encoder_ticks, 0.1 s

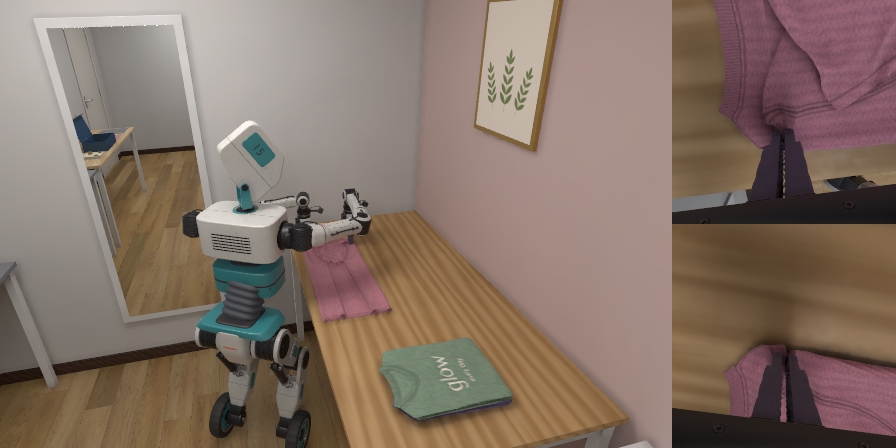R joints 80 37 -76 66 79 -94 87, 583 -286 19, 1 0 -100, -86 -51 -1, 6. L joints 76 -6 -74 66 70 -100 10, 473 -80 19, 0 0 -100, -86 -51 0, 3. Torso joints 277. Base. Camera -1307 -825 1050, 86 28 -43, 30 -95 -3
2957,2464,1186,2798,2950,984,3039,6,2918,1978,1201,2803,2850,912,2160,3,277,0,0,2048

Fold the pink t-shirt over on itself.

2966,2477,1194,2816,2954,972,3044,1,2930,1976,1208,2815,2854,897,2172,2,277,0,0,2048
